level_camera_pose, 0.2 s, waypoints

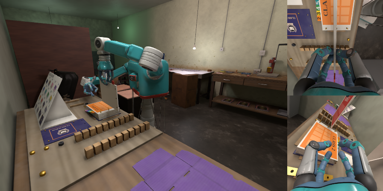R -382 279 974, 54 22 -81, -84 15 -52, 28, tips 0 -20 123, 20 0 123, 0 21 123, -21 0 123. L -215 169 785, 0 100 0, 7 0 100, 4, tips 0 8 121, 9 0 122, 0 -9 123, -8 0 123. Base. Camera 410, 0 30 95, 100 1 0
R405570494554522419416515448028t500500500i500500500m500500500r500500500 L446542446500600500507500600004t500500500i500500500m500500500r500500500 B500500500

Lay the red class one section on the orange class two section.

R405566492556512418419486443028 L438542456500600500507500600000t500479484i468500472m500533471r533500470
